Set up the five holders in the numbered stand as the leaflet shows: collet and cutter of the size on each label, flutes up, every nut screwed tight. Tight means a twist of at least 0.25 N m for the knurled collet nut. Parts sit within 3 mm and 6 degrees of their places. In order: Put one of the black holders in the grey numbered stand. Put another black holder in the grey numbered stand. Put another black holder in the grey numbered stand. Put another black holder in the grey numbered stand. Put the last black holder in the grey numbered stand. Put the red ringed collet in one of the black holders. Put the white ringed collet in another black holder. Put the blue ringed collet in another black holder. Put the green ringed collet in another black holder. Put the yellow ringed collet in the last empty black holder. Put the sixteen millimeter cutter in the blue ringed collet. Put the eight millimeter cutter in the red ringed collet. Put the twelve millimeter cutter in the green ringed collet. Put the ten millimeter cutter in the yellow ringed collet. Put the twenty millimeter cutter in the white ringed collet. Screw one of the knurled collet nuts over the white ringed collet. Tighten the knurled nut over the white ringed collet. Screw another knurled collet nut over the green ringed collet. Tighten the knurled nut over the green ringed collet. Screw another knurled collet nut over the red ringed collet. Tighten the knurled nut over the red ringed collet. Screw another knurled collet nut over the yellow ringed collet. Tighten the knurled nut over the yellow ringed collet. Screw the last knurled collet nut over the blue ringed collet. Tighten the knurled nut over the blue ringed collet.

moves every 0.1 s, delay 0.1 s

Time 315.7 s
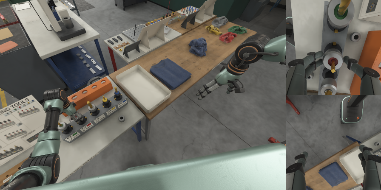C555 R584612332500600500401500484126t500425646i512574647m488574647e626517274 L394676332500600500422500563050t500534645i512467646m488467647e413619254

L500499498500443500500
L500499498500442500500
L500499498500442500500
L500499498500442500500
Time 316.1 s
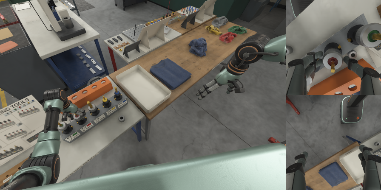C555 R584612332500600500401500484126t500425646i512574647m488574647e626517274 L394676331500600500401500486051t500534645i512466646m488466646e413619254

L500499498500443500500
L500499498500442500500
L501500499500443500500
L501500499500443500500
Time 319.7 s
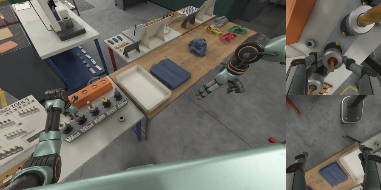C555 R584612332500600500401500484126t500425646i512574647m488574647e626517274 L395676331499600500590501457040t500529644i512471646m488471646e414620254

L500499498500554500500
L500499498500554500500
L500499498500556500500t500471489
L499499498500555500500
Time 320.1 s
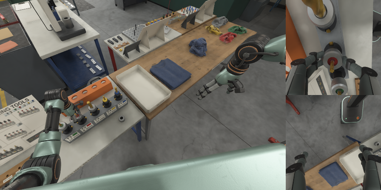C555 R584612332500600500401500484126t500425646i512574647m488574647e626517274 L395676331500600500533500406040t500529644i512471646m488471646e414620253

L499499498499554500500
L500499498499554500500
L500499499500554500500
L500499499500554500500
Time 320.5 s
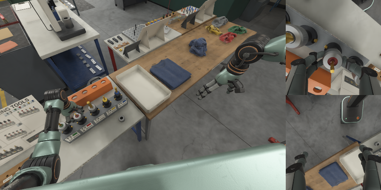C555 R584612332500600500401500484126t500425646i512574647m488574647e626517274 L394676331500600500449500414040t500529645i512471646m488471646e414619253

L500499499500555500500
L500499499500555500500
L500499499500555500500
L500499499500554500500
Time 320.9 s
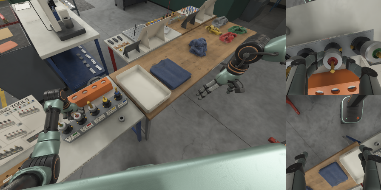C555 R584612332500600500401500484126t500425646i512574647m488574647e626517274 L394676331500600501406501466040t500529645i512471646m488471646e413619253

L500499499500553501500
L500499499500548501500
L500499499500542500500
L500499499500537500500
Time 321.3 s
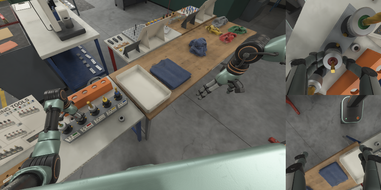C555 R584612332500600500401500484126t500425646i512574647m488574647e626517274 L394676332500600500410500544040t500529645i512471646m488471646e413619254

L500499499500532500500
L500499499500526500500
L500499498500520500500
L500499498500512500500
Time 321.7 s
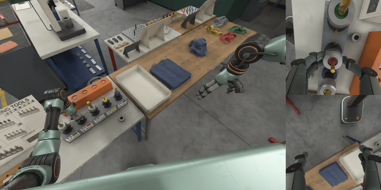C555 R584612332500600500401500484126t500425646i512574647m488574647e626517274 L394676332501600500432501573040t500529645i512471646m488472646e413619254

hold
hold
Lt500478493i500518496m500518495
Lt500492498i500506499m500506499
Lt500501500i500499500m500499500
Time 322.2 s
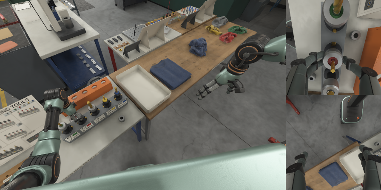C555 R584612332500600500401500484126t500425646i512574647m488574647e626517274 L394676332501600500434501575041t500529645i512471646m488472646e413619254

Lt500502500i500498500m500498500
L500499499t500502500i500497500m500497500
Lt500503500i500496500m500496500
hold
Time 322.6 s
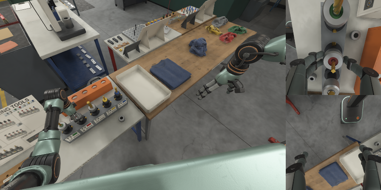C555 R584612332500600500401500484126t500425646i512574647m488574647e626517274 L394676332501600500435501576046t500532645i512469647m488469647e413619254

hold
Lm500498500
Lt500501500i500499500
L499498499
hold
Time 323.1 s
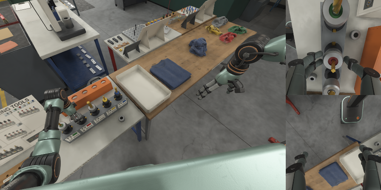C555 R584612332500600500401500484126t500425646i512574647m488574647e626517274 L394676332501600500436501577052t500535645i512466647m488466647e413619254

L500497499t500503500i500497500m500498500
L500491499
L500482498501498500500i500498500m500498500
L501470498501489500500
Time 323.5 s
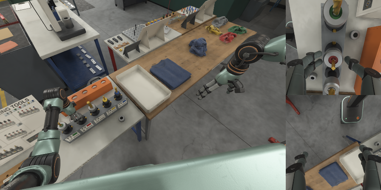C555 R584612332500600500401500484126t500425646i512574647m488574647e626517274 L394674332501600500436501576056t500537645i512463647m488464647e413619254

L506464496500478500500
L517469491500469500500
L528479485500463500500
L535493482499461500500
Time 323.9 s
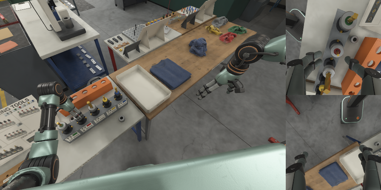C555 R584612332500600500401500484126t500425646i512574647m488574647e626517274 L401661329500600501410500544057t500538645i512463647m488463647e414620251

L538503482499460500500
L536509483500464499500
L531509485500468499500
L522510488500474500500
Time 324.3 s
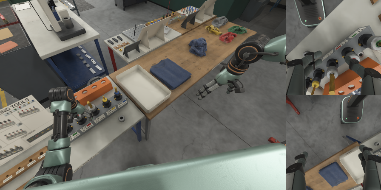C555 R584612332500600500401500484126t500425646i512574647m488574647e626517275 L415663322500600501400500494057t500538645i512463647m488463647e426626246

L515512491500480500500
L507512495500488500500
L503509498500493499500
L500504499
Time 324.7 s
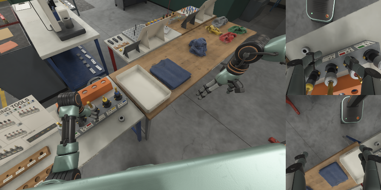C555 R584612332500600500401500484126t500425646i512574647m488574647e626517275 L420667320500600500404500474057t500538645i512463647m488463647e431627243

L499501499500500500500
hold
hold
B500500499
B500503491
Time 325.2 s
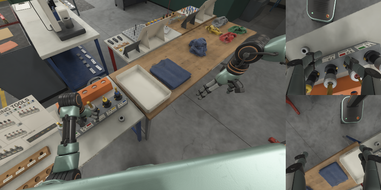C555 R584612332500600500401500484126t500425646i512574647m488574647e626517275 L420668320500600500404500473057t500538645i512463647m488463647e432627243

B500507477
B501513460
B501517446
B502520435
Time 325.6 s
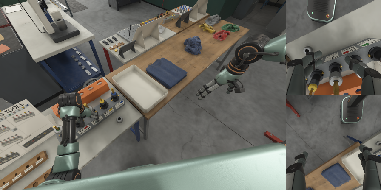C555 R584612332500600500401500484126t500425646i512574647m488574647e625517274 L420668320500600500404500473057t500538645i512463647m488463647e431627242

B502522429
B502522428
B501520434
B501517443
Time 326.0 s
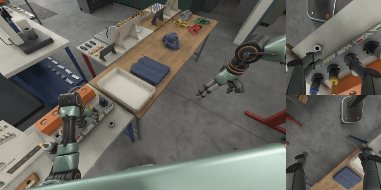C555 R584612332500600500401500484126t500425646i512574647m488574647e626517275 L420668320500600500404500473057t500538645i512463647m488463647e432627243

B501515453
B501509470
B501504486
hold
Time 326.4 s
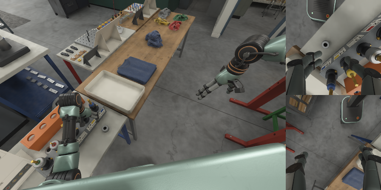C555 R584612332500600500401500484126t500425646i512574647m488574647e626517275 L420668320500600500404500473057t500538645i512463647m488463647e432627244

hold
hold
hold
hold
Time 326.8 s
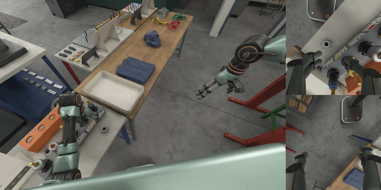C555 R584612332500600500401500484126t500425646i512574647m488574647e626517274 L420668320500600500404500473057t500538645i512463647m488463647e431627243

hold
hold
hold
hold
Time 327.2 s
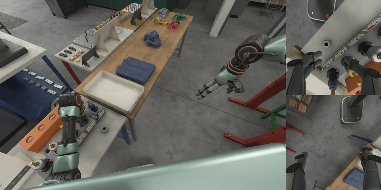C555 R584612332500600500401500484126t500425646i512574647m488574647e626517275 L420668320500600500404500473057t500538645i512463647m488463647e432627243

L502506499500490500500
L504514500500478500500
L507522500500467500500
L509527501501459500500
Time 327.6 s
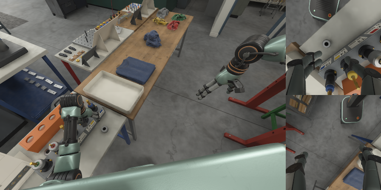C555 R584612332500600500401500484126t500425646i512574647m488574647e626517275 L421671320500600500409500459057t500538645i512463647m488463647e433627243

L510531501500454500500
L510531502500453500500
L509530502501454500500
L509529501501454500500
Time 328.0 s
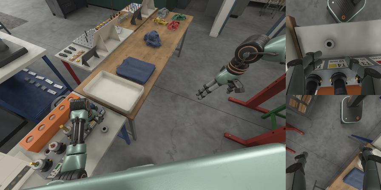C555 R584612332500600500401500484126t500425646i512574647m488574647e626517275 L425684321500600499451499413057t500538645i512463647m488463647e438627243

L509529500501455500500
L507526501501459500500
L506523500500464500500
L503518500500472500500
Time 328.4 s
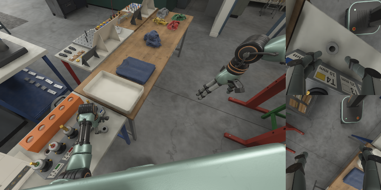C555 R584612332500600500401500484126t500425646i512574647m488574647e626517275 L429696322500600500511500401057t500538645i512463647m488463647e441627244

L501513500501482500500
L499508499501492500500
L499504499
hold
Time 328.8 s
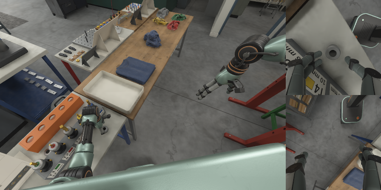C555 R584612332500600500401500484126t500425646i512574647m488574647e626517274 L430702322500600500539500408057t500538645i512463647m488463647e441627245

hold
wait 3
L499499498
hold
hold
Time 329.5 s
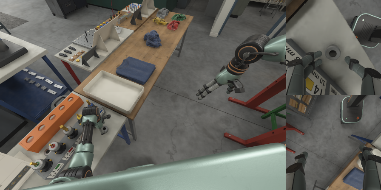C555 R584612332500600500401500484126t500425646i512574647m488574647e626517275 L430702322500600500539500408057t500538645i512463647m488463647e441627245

hold
L499507499
L500515499500499499500
L500519499
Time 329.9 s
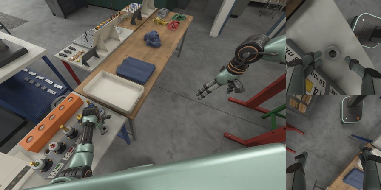C555 R584612332500600500401500484126t500425646i512574647m488574647e626517275 L430704322500600500539500408057t500538645i512463647m488463647e441627245

L499518499t500496501i500504500m500504500
L499514499t500493501i500506500m500506500
L500509499t500491499i500507499m500507499
L500504499t500498500i500503500m500503500
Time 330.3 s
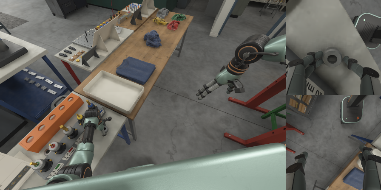C555 R584612332500600500401500484126t500425646i512574647m488574647e626517274 L430711322500600500540500408049t500533646i512467647m488467647e440626248

Lt500496500i500499500m500505500
Lt500491498i500507499m500506499
Lt500477493i500518496m500517496
L500498499t500467486i500527492m500526492
L500491499500494500500t500469487m500525492
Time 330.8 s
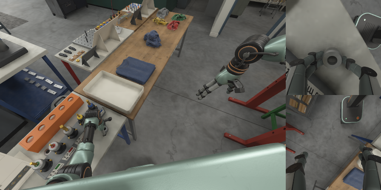C555 R584612332500600500401500484126t500425646i512574647m488574647e626517275 L430712322500600500540500408041t500528645i512469646m488470646e440626248

L499481499500486500500t500471488
L499469499500473500500t500473489i500524493m500523493
L499459499500461500500t500474491i500523494m500521494
L499452500500453500500t500475491i500522494
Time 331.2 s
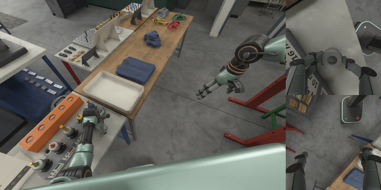C555 R584612332500600500401500484126t500425646i512574647m488574647e626517274 L430703322500600500563500423041t500528645i512469646m488471646e441627245

L498450500500450500500t500476491m500520494
L493451501500449500500t500477492i500521495m500520495
L487452503500448500500m500519495
L480456505500449500500
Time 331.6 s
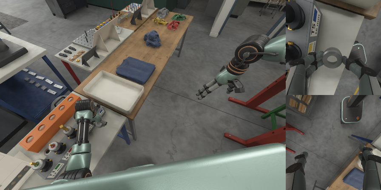C555 R584612332500600500401500484126t500425646i512574647m488574647e626517275 L428683323500600501599500484041t500528645i512469646m488471646e441627243

L475459507500450499500
L468462508500449499500i500520495
L464466509499449500500
L462469510499449500500
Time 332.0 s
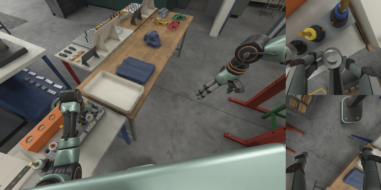C555 R584612332500600500401500484126t500425646i512574647m488574647e626517274 L417667326500600501585499553041t500528645i512469646m488471646e431626248

L463471510500451500500t500478493
L467477508500457500500
L471484507500462500500
L479497505500469500500
